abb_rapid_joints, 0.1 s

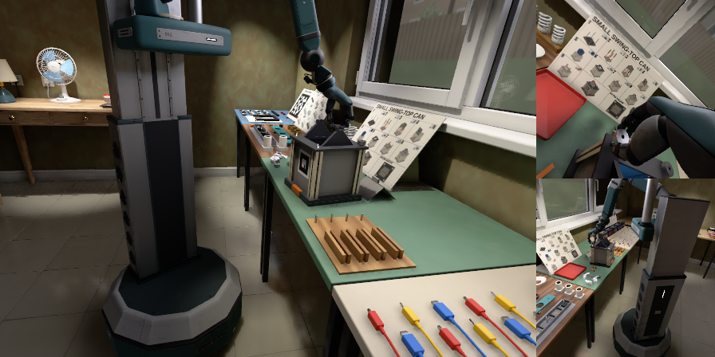R joints -52 59 104 -19 0, 398 454 921, 0 0 -100, 62 79 0, 19, tips 16 31 124, 24 66 125, 6 64 125. Torso joints 829. Base. Camera 959 -397 1095, -67 64 -36, 67 74 5
MoveAbsJ [-51.7,58.8,103.6,-19.4,-0.1], vmax, fine, tool0;
g_MoveTo 18.6;
Set_thumb [15.8,31.2,123.8];
Set_index [23.8,65.5,125.5];
Set_middle [6.2,64.0,124.7];
Set_torso [829.1];
Set_base [0.0,0.0,0.0];

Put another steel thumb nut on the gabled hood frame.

g_MoveTo 3.3;
Set_thumb [17.8,45.2,119.8];
Set_index [22.8,55.5,122.5];
Set_middle [6.2,59.0,122.7];
Set_base [-0.1,0.0,0.0];
